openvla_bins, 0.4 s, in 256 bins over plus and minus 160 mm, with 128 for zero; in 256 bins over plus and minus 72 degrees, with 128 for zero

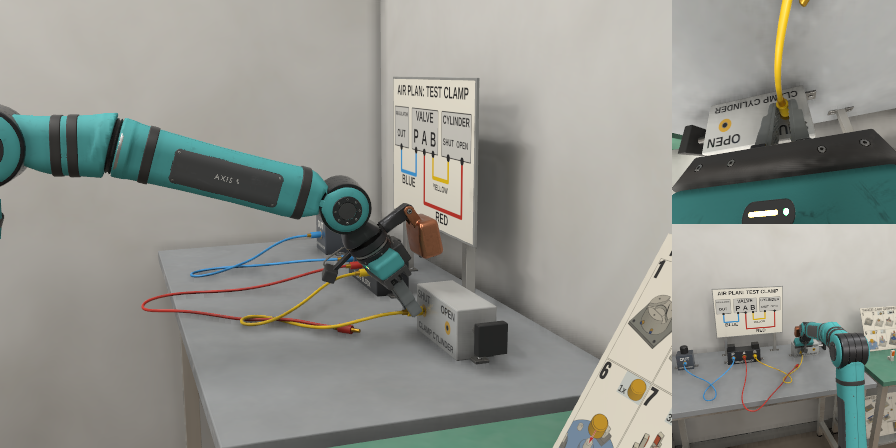R 130 143 1376, 54 78 32, -28 -19 94, 14. Camera 461, -2 -98 -19

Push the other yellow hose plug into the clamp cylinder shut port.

129 128 128 128 128 128 1
